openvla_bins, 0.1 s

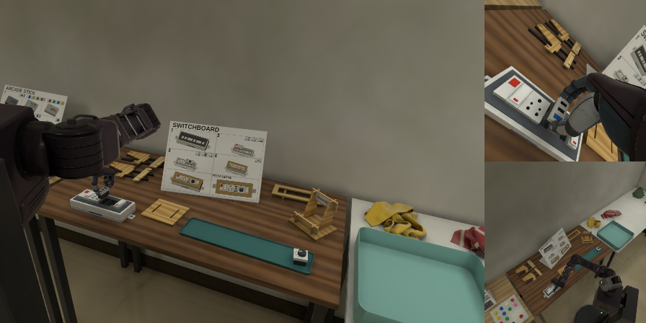R -510 100 1151, -8 89 44, 32 -39 86, 39, tips 13 13 104, 20 64 105, 5 65 105, -9 35 47, -18 35 43. Base. Camera 722, 7 -90 -44

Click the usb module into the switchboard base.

128 131 129 128 128 128 77 128 128 128 128 128 128 128 128 128 128 128 128 128 128 128 128 128 128
